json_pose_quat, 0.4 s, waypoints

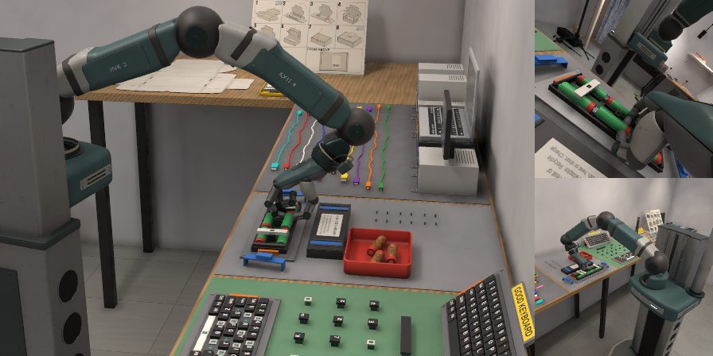R 201 -466 14, -11 4 -99, -21 98 7, 4, tips 18 34 106, 18 60 108, 7 45 62. Base. Camera -1256 -999 681, 87 35 -35, 37 -93 0
{"arm": {"position": [0.201, -0.466, 0.014], "rotation": [0.055, 0.106, -0.992, -0.028], "gripper": 0.004, "thumb": [0.018, 0.034, 0.106], "index": [0.018, 0.060, 0.108], "middle": [0.007, 0.045, 0.062]}, "base": [0.000, 0.000, 0.000]}

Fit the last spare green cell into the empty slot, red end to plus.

{"arm": {"position": [0.192, -0.467, 0.029], "rotation": [0.054, 0.098, -0.993, -0.028], "gripper": 0.011, "thumb": [0.018, 0.029, 0.107], "index": [0.018, 0.064, 0.108], "middle": [0.007, 0.045, 0.063]}}
